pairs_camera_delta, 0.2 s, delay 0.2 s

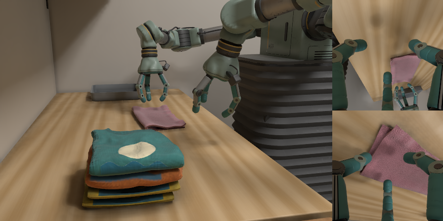R -54 -48 1156, 4 99 10, 30 8 -95, 61, tips 0 -39 147, 33 19 147, -34 20 147. L 115 -13 836, -24 87 44, -75 12 -65, 78, tips 0 47 147, 41 -23 147, -41 -23 147. Base. Camera 289, 0 -97 -24

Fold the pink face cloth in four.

R: position x=-2 y=+3 z=+0 rotation rx=+0.0 ry=+1.1 rz=-0.3 grip=+1 thumb thumb_x=+0 thumb_y=+1 thumb_z=+0 index index_x=+0 index_y=+0 index_z=+0 middle middle_x=+0 middle_y=+0 middle_z=+0 | L: position x=+0 y=+1 z=-5 rotation rx=+0.3 ry=+0.2 rz=+0.3 grip=+2 thumb thumb_x=+0 thumb_y=+1 thumb_z=+0 index index_x=+1 index_y=-1 index_z=+0 middle middle_x=-1 middle_y=-1 middle_z=+0 | base forward=+0 left=+0 turn_left=+0.0
